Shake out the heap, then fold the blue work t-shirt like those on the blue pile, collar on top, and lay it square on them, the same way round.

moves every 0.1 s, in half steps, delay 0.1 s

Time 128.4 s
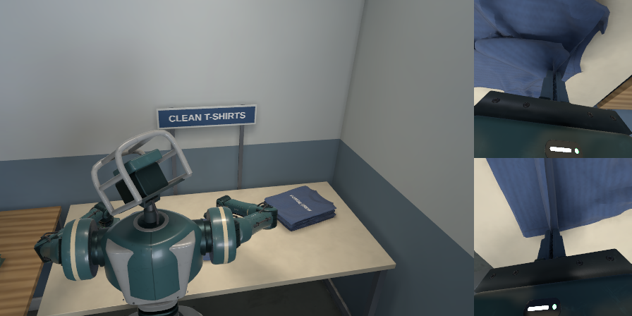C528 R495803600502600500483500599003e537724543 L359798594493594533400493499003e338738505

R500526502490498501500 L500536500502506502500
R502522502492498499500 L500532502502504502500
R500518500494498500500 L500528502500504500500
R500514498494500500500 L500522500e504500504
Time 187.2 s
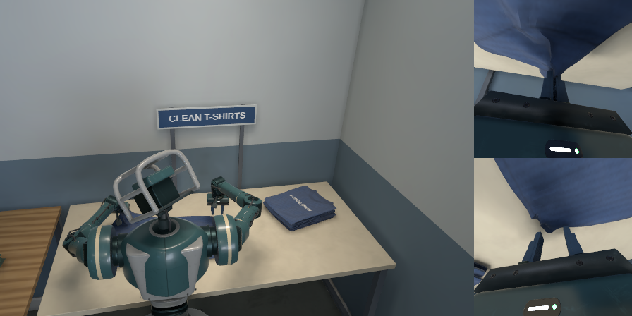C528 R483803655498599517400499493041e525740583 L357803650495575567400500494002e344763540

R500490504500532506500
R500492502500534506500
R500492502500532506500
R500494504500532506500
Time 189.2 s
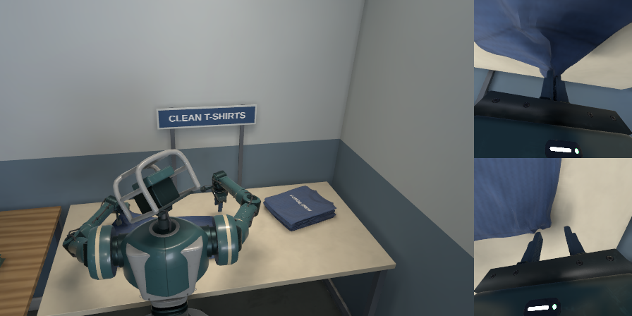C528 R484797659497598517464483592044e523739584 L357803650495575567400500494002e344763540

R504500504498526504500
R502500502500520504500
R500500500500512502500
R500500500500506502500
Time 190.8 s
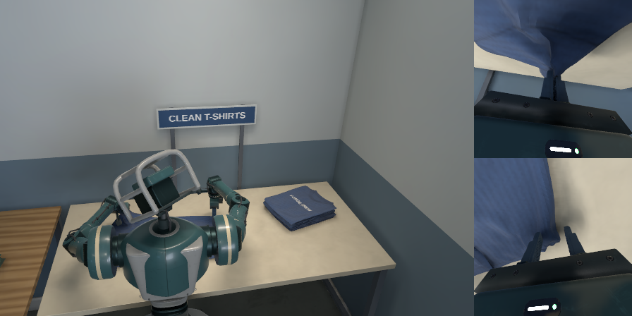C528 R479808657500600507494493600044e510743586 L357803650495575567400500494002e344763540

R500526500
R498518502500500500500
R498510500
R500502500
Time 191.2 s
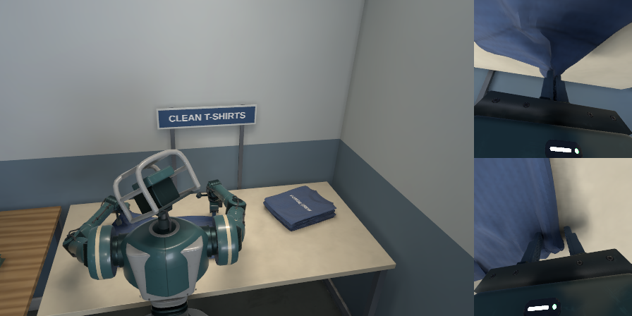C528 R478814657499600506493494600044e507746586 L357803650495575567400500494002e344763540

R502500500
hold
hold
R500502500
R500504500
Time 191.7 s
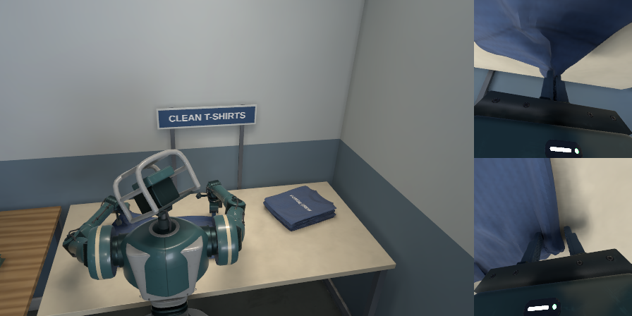C528 R478814657499600506493494600044e507746586 L357803650495575567400500494002e344763540

R500506500
R500506500500500500491
R500506500
hold
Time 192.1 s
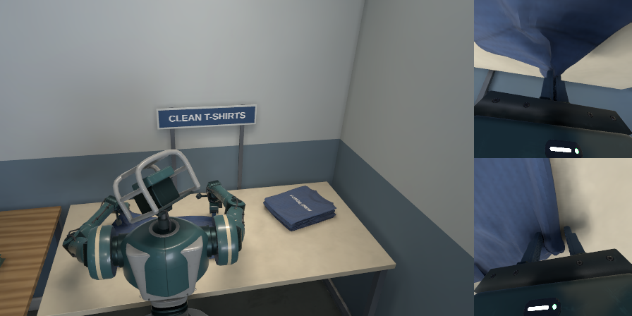C528 R478815657499600506494494600041e506746586 L357803650495574567400500494002e344763540

hold
R500506500500500500492
hold
hold
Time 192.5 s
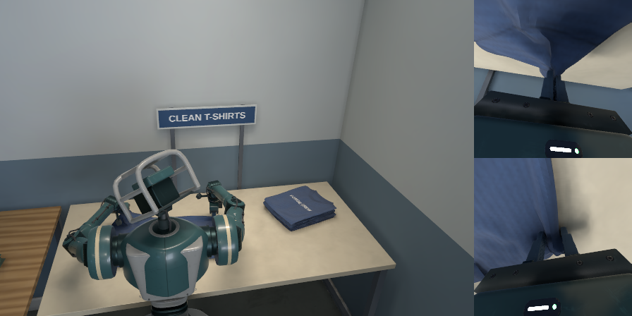C528 R478815657499600505494495600027e506746586 L357803650495574567400500494002e344763540

hold
R500506502500500500493
hold
R500506500
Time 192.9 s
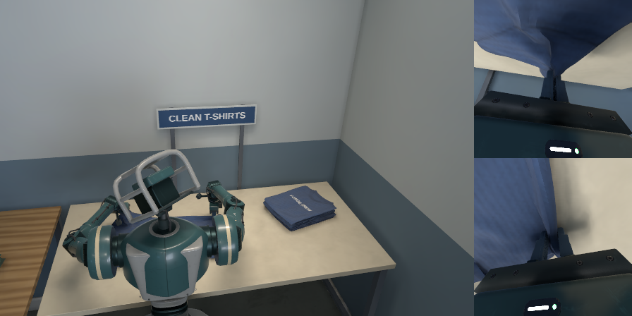C528 R478815657499600505494495600020e505746586 L357803650495574567400500494002e344763540

hold
R500506500502500500493
hold
hold
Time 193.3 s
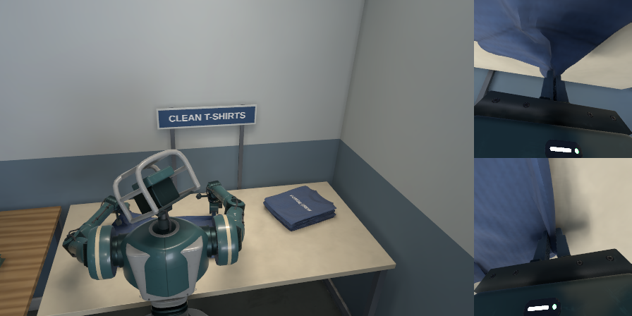C528 R478815657499600505494494600013e506746586 L357803650495574567400500494002e344763540

hold
R500508502500500500495
hold
R500506500
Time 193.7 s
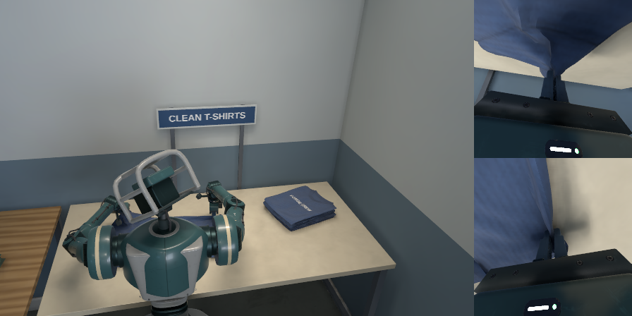C528 R478815657499600505494495600007e506746586 L357803650495574567400500494002e344763540

hold
R500506500500500500495
hold
hold
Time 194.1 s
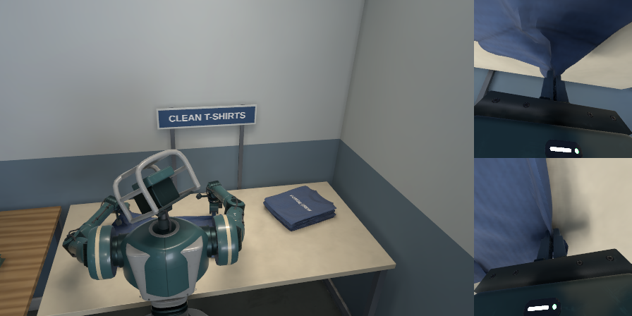C528 R478815657499600505494495600004e506746586 L357803650495574567400500494002e344763540

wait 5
R502504500 L500494496498498500500
R502498500498498500500 L501488492494498500500
R502492498 L501482486490496499500
R502486496498498500500 L504478480486494499500
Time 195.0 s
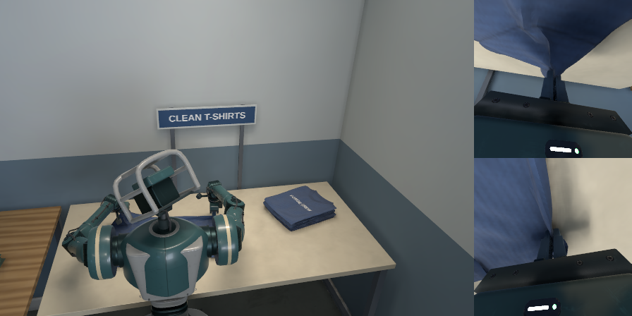C528 R478815657499600504493496600004e506746586 L357801649495576564400500492002e344762540

R504482494496496498500 L504476472482494497500
R505482492496496498500 L504478468480492496500
R503484490496496500500 L505488466480492496500
R505486488496496500500 L505494464478492496500
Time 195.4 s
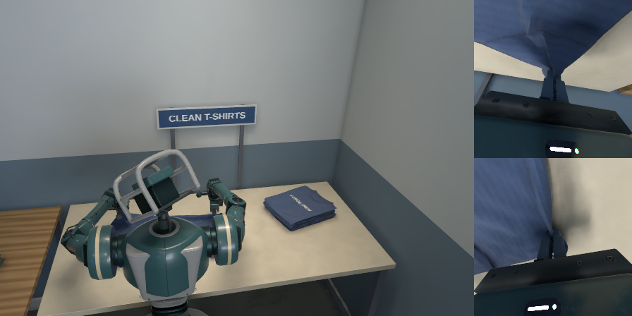C528 R479811655500600502491498600004e507744586 L358797643493584554401500487002e342759541

R505486484498496500500 L505500460474492496500
R506488478500496500500 L505504456472492496500e497484508
R508492473500494500500 L506506454470492494500
R508494473498494500500 L503506456472494494500
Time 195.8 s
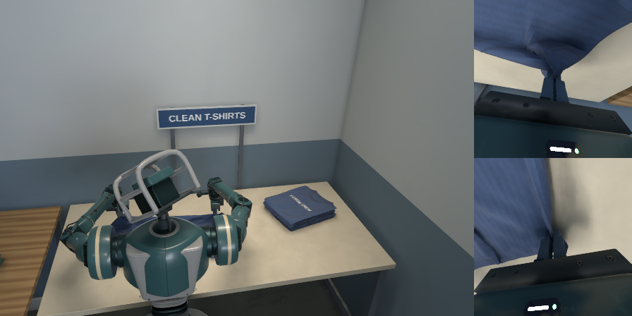C528 R480809651500600501487499599004e514744585 L359797634493593536402500481002e342757542

R506498474492496499500 L505508458472494494500
R504502476484498499500 L507510460474492494500
R504504476480498496500 L507516462476492494500
R506506476478500496500 L505524464478494494500
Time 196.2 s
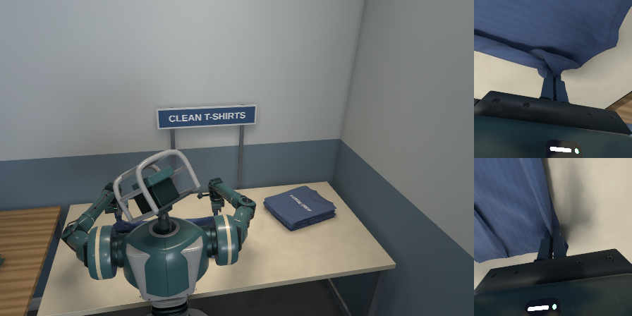C528 R482808646501600493485507599004e518744584 L360799625496598517403500476002e343755544

R506508480480500496500 L504526468480494494500
R503508484482500497500 L506524474482494495500
R501508488486500497500 L506518480486496497500
R501506492492500499500 L501514486492498497500
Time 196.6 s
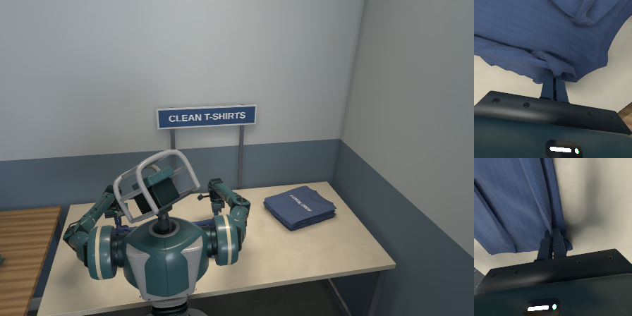C528 R482810642503598479485521597004e512744585 L361804618499600503404500472002e344757544

R502502496496500500500 L501508492
L500502498498500500500
R500500500
hold
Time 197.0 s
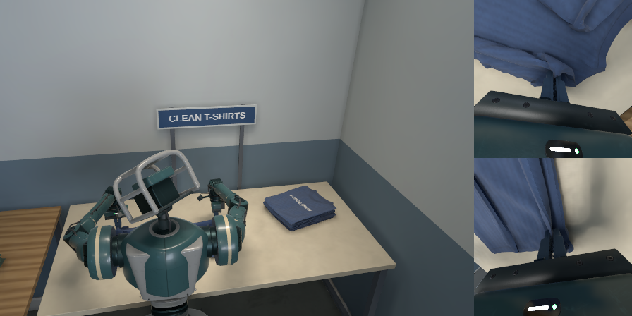C528 R483810641503597477485524596004e510745586 L361805617500600500404500472002e344757544

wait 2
L500504498
L500510496
L498512496
L498510498
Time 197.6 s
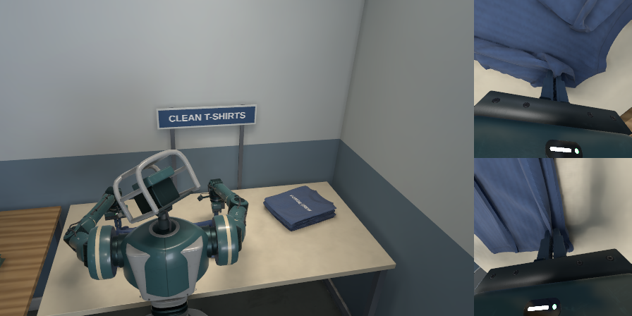C528 R483810641504597477485524596004e510745586 L361806617500600500404500472002e344758544

L500506498
hold
hold
hold
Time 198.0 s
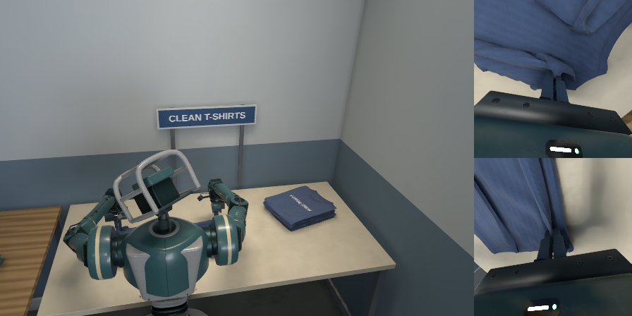C528 R483810641504597477485524596004e510745586 L361808616500600500404500472002e344758543

hold
L500500500500498500510
L500500500500498500508
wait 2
L500500500500500500510
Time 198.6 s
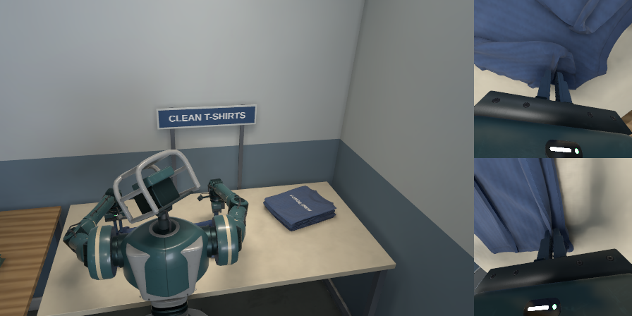C528 R483810641504597477485524596004e510745586 L361808616500600500404500471010e344758543

L500498500
hold
hold
hold
hold
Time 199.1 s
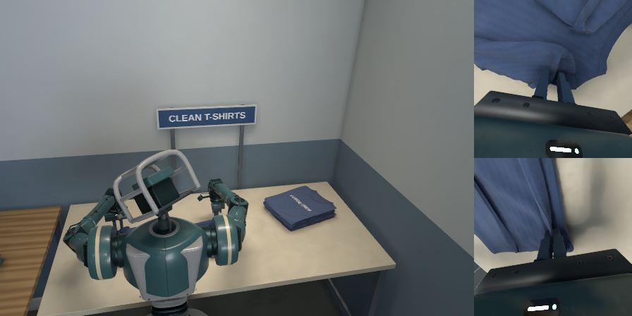C528 R483810641504597477485524596004e510745586 L361807616500600500404500471020e344758543

L500500500500500500510
hold
L500498500
hold
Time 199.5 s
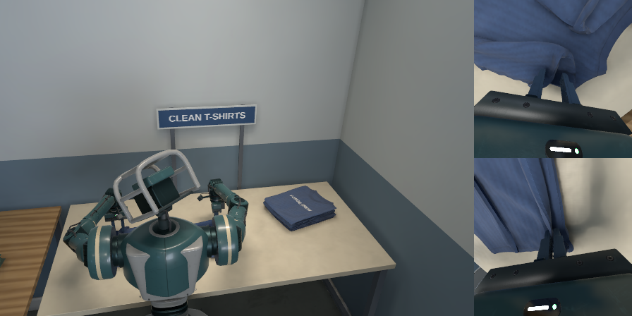C528 R483810641504597477485524596004e510745586 L361807616500600500404500471030e344758543

hold
hold
L500492502502502500500
L500480502502502500506
L500468502504500500500
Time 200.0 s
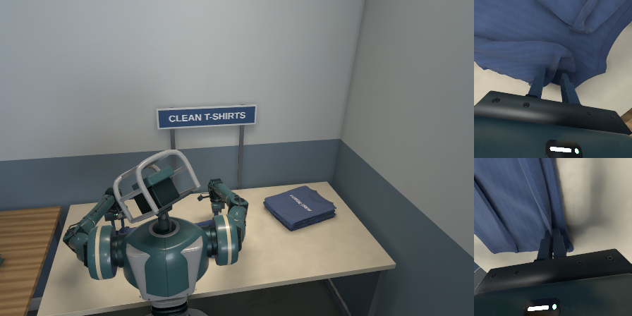C528 R483810641504597477485524596004e510745586 L361806616500600501404500472030e344758543

L500464502504500500510
L500470504504502502500
L503480508504504502500
L509490517506508500500
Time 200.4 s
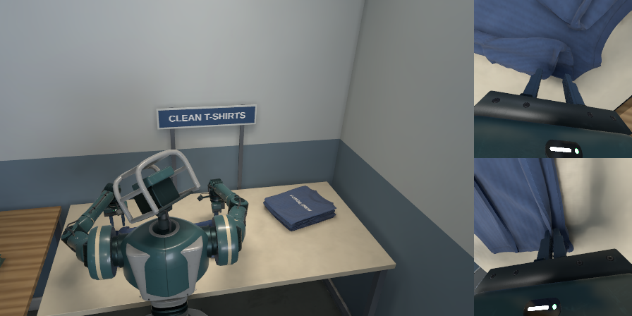C528 R483810641504597477485524596004e510745586 L361799617499600504404500472041e343756543

L514496525506510500500
L521498536504510502500
L529498542504510502504
L531498545506510500500
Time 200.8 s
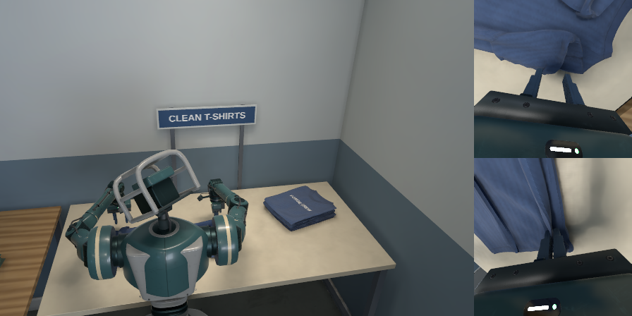C528 R483810641504597477485524596004e510745586 L365798623498600507402500479041e346754547

L529498540506508500500
L523500534504506500500
L518500525502504500500
L509500513
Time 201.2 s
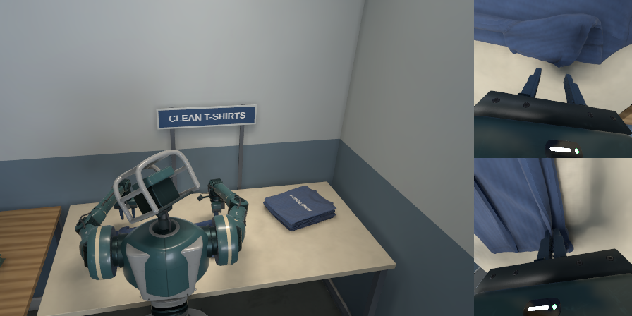C528 R483810641504597477485524596004e510745586 L371798632499599510401500485045e354752553

hold
hold
L496504500
L494512502
L490520503
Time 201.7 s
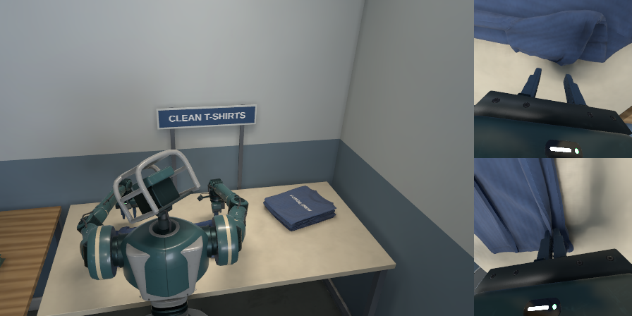C528 R483810641504597477485524596004e510745586 L371798632499599511401500485045e355751554

L488524503
L486528503500500502500
L488534501
L492538501
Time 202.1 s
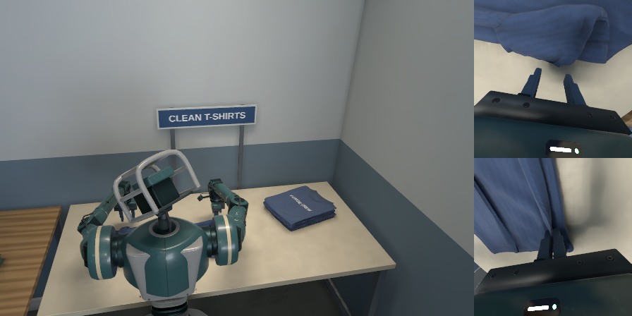C528 R483810641504597477485524596004e510745586 L369803633498599510401500485045e356752554

L496536502
L498532500
L500528498
L500522498
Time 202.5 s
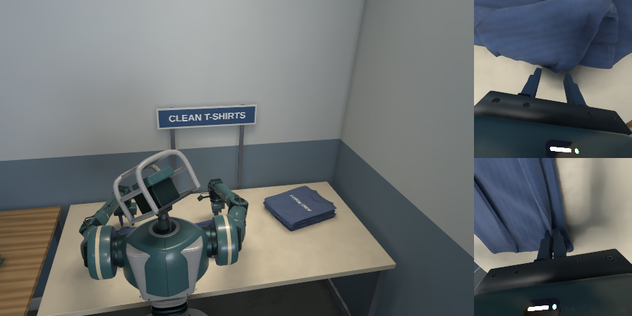C528 R483810641504597477485524596004e510745586 L367811633498599510401500485045e357755553

L500516500
hold
hold
hold
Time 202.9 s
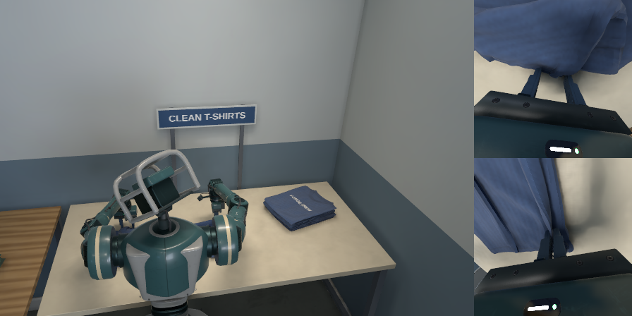C528 R483810641504597477485524596004e510745586 L367814633498599510401500485045e358756553

L500500500
hold
L500502500
L500504500
L500504500
L500504500500500500491
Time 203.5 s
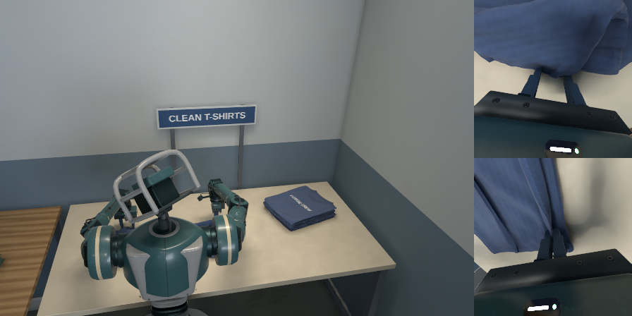C528 R483810641504597477485524596004e510745586 L368815633498599511401500485045e358757553

L500506500
L500506500
L500506500
L500506500500500500493
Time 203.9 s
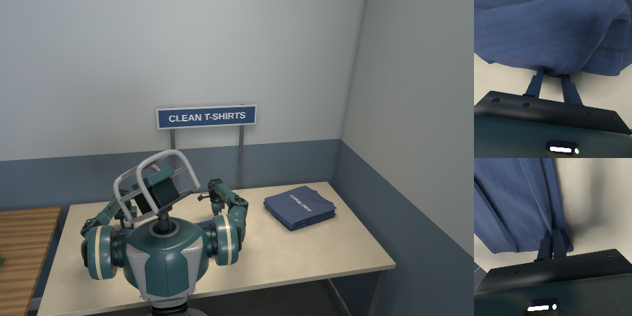C528 R483810641504597477485524596004e510745586 L368815633498599511401500485036e358757553

hold
L498506498
hold
L498508498500500500492
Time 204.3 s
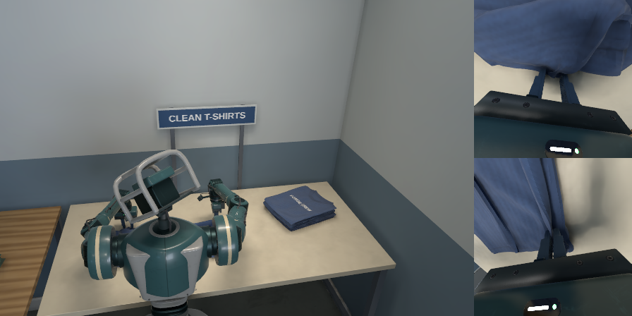C528 R483810641504597477485524596004e510745586 L368815633498599511401500485029e358757553

hold
hold
L498506500
L498506498498500502493
hold
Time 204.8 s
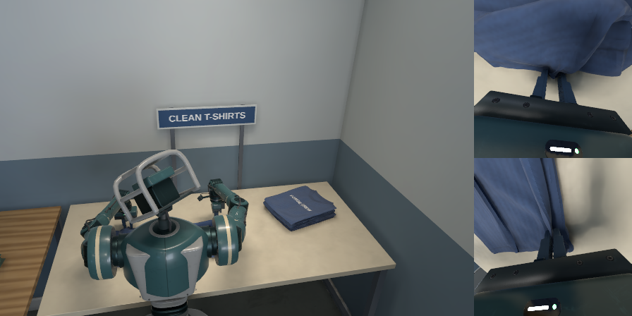C528 R483810641504597477485524596004e510745586 L368815633499599511401501485021e358757553

hold
hold
L496506500500498500494
hold
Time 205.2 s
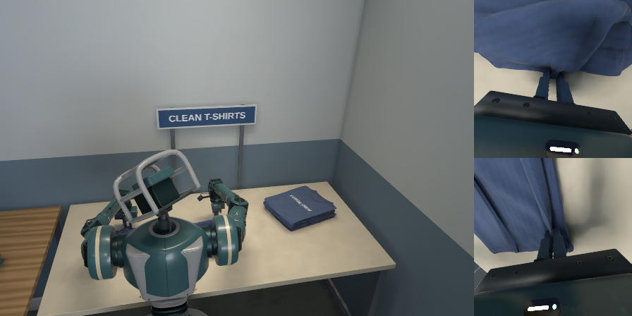C528 R483810641504597477485524596004e510745586 L368815633498599511401500486010e359757553

hold
L498508498
L498508498498500502495
hold
L496506498
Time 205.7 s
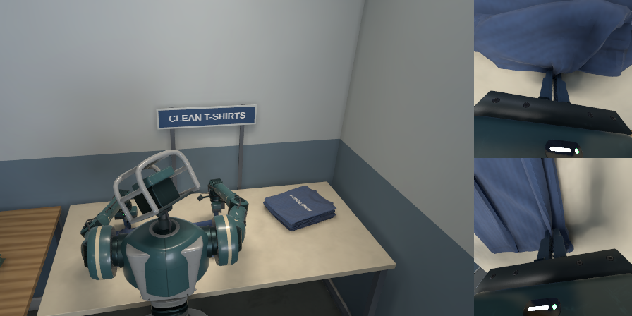C528 R483810641504597477485524596004e510745586 L368815633498599511401500485004e359757553

L496506498500500500500
hold
hold
hold
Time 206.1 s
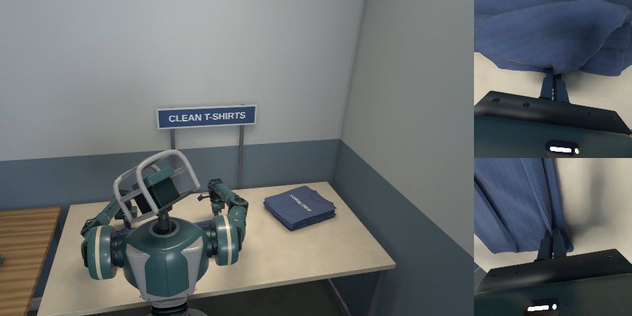C528 R483810641504597477485524596004e510745586 L368815633499599511401500485004e358757553

hold
L498498498
L498494498
L498484496498500500500
L498476496496500500500
L498472494496500500500
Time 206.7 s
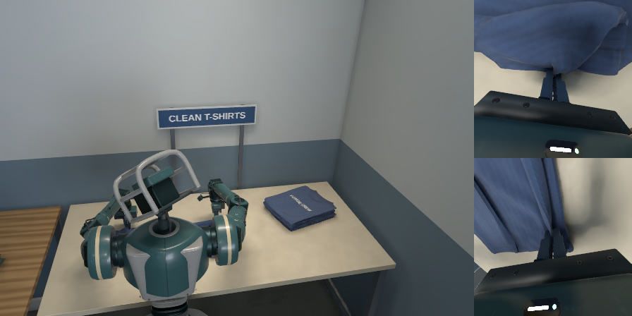C528 R483810641504597477485524596004e510745586 L368814633498599510401500485004e358757553

L501474492496500500500
L501480490496500500500
L501486488494500500500
L502490480492500499500
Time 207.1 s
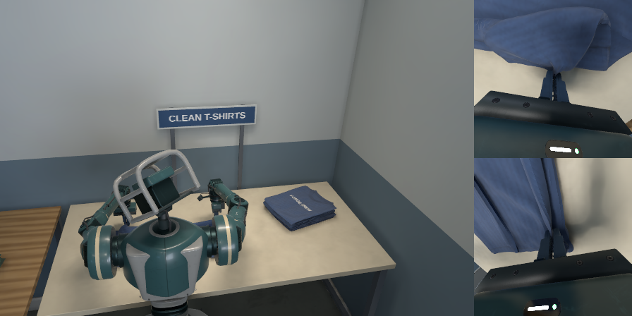C528 R483810641504597477485524596004e510745586 L368808631498600507401500485004e356755553

L502494474492500499500
L502498472494500498500
L502498472494500498500
L502498478
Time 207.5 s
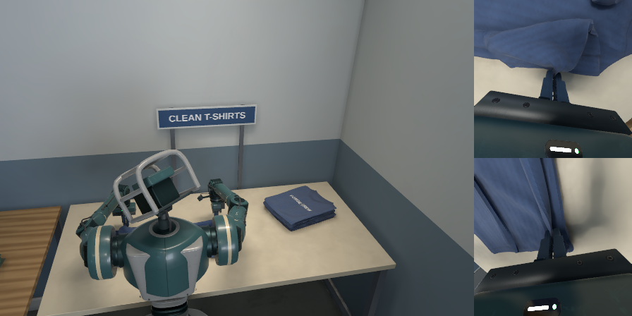C528 R483810641504597477485524596004e510745586 L368807625499600502401500485004e353756550

L503500484496500500500
hold
L500500496
hold
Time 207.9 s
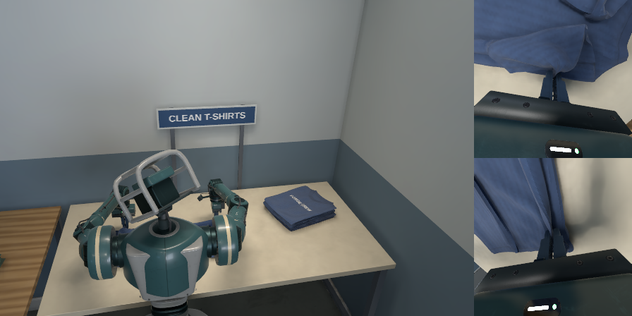C528 R483810641504597477485524596004e510745586 L368807622500600500401500485004e352757549

hold
hold
R500504496 L500504498
R501506492498500500500 L502508494
R503506492 L503510490502502500500
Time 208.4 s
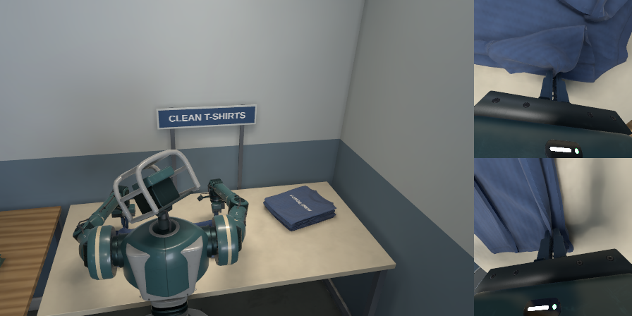C528 R483811641504597477485524596004e510745586 L368807622500600499401500485004e352757549

R503506492 L503508490
R500504494
hold
hold
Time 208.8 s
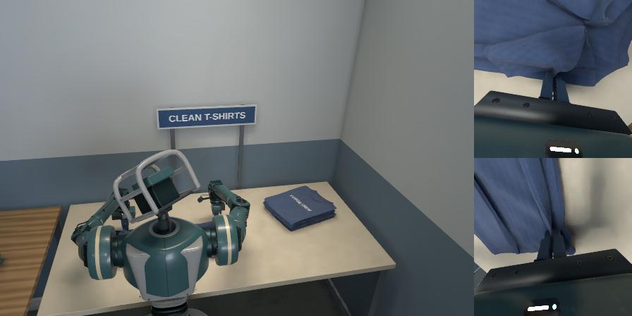C528 R483812639504597476485524596004e512746585 L369809620500600500401500485004e350759547

hold
R500500498500500500510 L500500500500500500510
R500500498500500500513 L500500500500500500516
R502500498 L500498500
R500498496500500500511 L500498500500500500514
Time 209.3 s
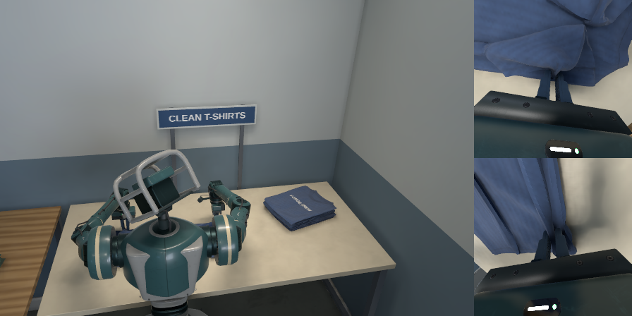C528 R483812639504597476485524596015e512746585 L369809620500600500401500485015e351759547

hold
R500500498 L500498500
hold
hold
